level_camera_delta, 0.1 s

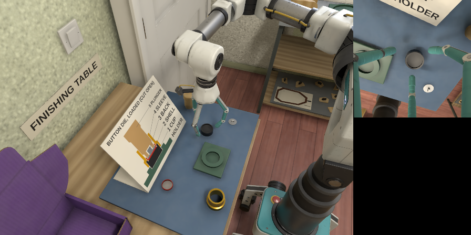R 55 715 574, -1 100 0, 52 1 85, 74, tips 0 -43 199, 38 22 200, -38 22 199. Camera 772, -5 76 65, 100 6 0

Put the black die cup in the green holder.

R511500506500500499499t500500500i500500500m500500500
